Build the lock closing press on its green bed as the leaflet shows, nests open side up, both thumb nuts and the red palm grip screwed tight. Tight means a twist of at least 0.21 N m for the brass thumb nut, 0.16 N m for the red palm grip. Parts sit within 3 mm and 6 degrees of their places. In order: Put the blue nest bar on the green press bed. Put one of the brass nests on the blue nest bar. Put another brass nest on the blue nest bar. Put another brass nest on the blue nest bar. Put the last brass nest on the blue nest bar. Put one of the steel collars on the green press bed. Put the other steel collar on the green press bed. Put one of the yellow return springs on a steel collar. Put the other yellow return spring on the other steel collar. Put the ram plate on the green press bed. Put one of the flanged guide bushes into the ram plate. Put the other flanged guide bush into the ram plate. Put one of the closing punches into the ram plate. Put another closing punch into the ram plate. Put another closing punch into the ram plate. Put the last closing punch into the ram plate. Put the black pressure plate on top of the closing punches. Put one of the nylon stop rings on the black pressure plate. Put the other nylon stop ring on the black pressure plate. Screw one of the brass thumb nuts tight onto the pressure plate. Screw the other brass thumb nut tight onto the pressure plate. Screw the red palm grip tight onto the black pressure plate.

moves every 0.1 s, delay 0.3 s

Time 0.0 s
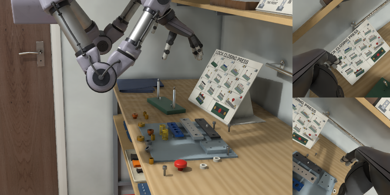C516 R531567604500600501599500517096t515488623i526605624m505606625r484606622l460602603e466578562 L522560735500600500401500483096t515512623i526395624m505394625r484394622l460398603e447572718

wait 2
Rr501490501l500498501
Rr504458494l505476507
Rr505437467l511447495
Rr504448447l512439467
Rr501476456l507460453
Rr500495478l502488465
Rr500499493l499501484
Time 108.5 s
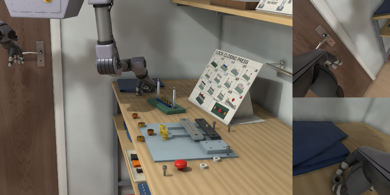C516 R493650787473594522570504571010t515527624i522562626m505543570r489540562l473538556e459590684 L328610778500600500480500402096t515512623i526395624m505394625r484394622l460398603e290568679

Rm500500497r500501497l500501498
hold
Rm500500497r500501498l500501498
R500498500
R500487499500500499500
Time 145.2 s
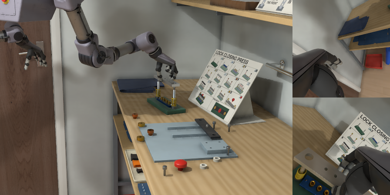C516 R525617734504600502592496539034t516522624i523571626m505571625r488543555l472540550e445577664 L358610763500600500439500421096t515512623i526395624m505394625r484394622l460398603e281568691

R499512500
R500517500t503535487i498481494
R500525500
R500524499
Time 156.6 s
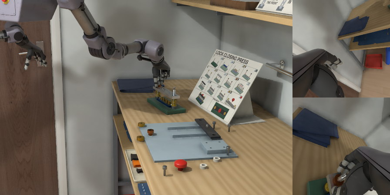C516 R516628754501600504535496594034t515522624i523571626m505570625r489541563l473538558e454570671 L358610763500600500439500421096t515512623i526395624m505394625r484394622l460398603e281568691

hold
R499500499t500498501i500501500m500501500
R499495499t500498500
R500487500m500501500
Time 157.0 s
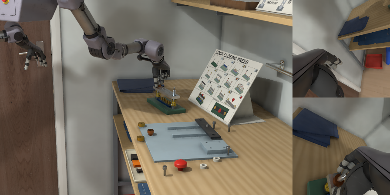C516 R516628754500600504535496594034t515521624i523571626m505570625r489540566l473538559e454570671 L358610763500600500439500421096t515512623i526395624m505394625r484394622l460398603e281568691

R500476501t500501500
R500471501t500502500
R500475500
R501481500
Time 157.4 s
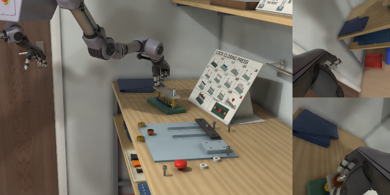C516 R515626754500600504535496594037t515520625i523572626m505571625r489540566l473538559e454571670 L358610763500600500439500421096t515512623i526395624m505394625r484394622l460398603e281568691

R501490500
hold
hold
hold
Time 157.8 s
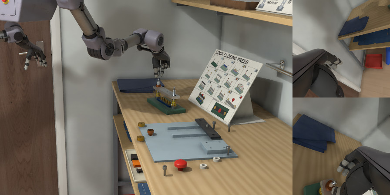C516 R515615754501600504535496594035t515521625i523572626m505571625r489540566l473538559e453571671 L358610763500600500439500421096t515512623i526395624m505394625r484394622l460398603e281568691

R500500500 B498497500
B489488500
B478476501
B469466501
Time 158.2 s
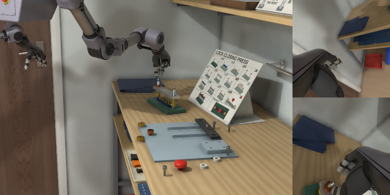C516 R516614754500600504535496594035t515522625i523572626m505571625r489540566l473538559e453571671 L358610763500600500439500421096t515512623i526395624m505394625r484394622l460398603e281568691

B466462501
B467463501
B474472500
B484483500
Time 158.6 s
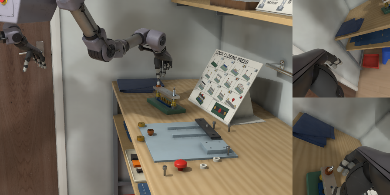C516 R518614740500600504534496594035t515522625i523572626m505572625r489540566l473538559e455571659 L361610748500600500439500420096t515512623i526395624m505394625r484394622l460398603e283568679

hold
hold
hold
hold
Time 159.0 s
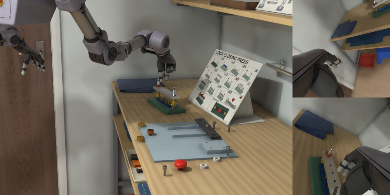C516 R520615725500600504534496594035t515522625i523572626m505572625r489540566l473538559e458571643 L363610733500600500440500420096t515512623i526395624m505394625r484394622l460398603e286569662

hold
hold
hold
hold
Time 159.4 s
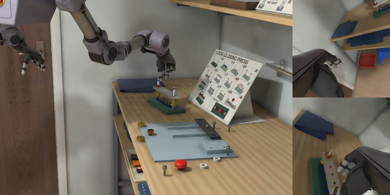C516 R520614726500600504534496594035t515522625i523572626m505572625r489540566l473538559e458571643 L363610735500600500440500420096t515512623i526395624m505394625r484394622l460398603e286568662

R498502488
R496504475
R495507462
R494508454
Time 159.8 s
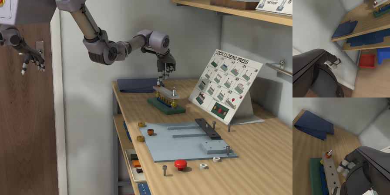C516 R520614726500600504534496594035t515522625i523572626m505572626r489540566l473538559e458571643 L363610735500600500440500420096t515512623i526395624m505394625r484394622l460398603e286568662

R493508451
R493509448
R493510449
R493510450
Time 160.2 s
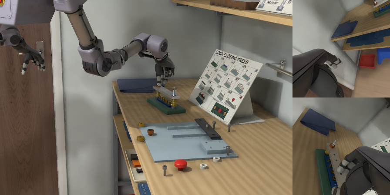C516 R518617709501600504534496594035t515522625i523572626m505572625r489540566l473538559e454579631 L363610735500600500439500420096t515512623i526395624m505394625r484394622l460398603e286568662

R493510450500500500500
R493510449
R493511449
R493511450
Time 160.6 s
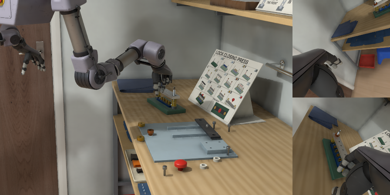C516 R514621688501600504534496594035t515522625i523572626m505572625r489540566l473538559e450587610 L363610735500600500439500420096t515512623i526395624m505394625r484394622l460398603e286568662

R493511451
R493512449
R494513450
R494514450
